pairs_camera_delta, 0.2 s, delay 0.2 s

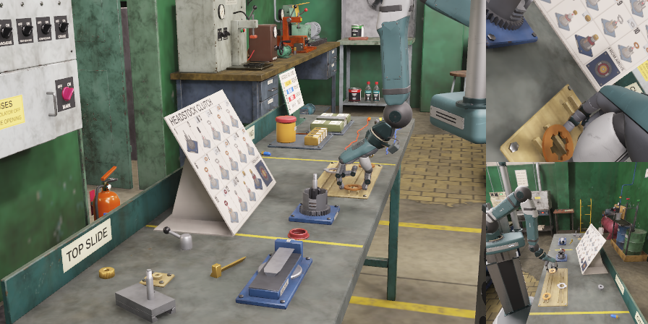R 308 65 1817, 5 91 40, -98 -3 19, 30, tips 15 16 124, 15 77 126, 7 43 69. Base. Camera 543, -2 -97 -25

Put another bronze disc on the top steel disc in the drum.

position x=+5 y=+0 z=+0 rotation rx=-8.7 ry=+12.7 rz=+6.2 grip=-15 thumb thumb_x=+0 thumb_y=+3 thumb_z=+0 index index_x=+0 index_y=-3 index_z=+0 middle middle_x=+0 middle_y=+0 middle_z=+1 | base forward=+0 left=+0 turn_left=+0.0
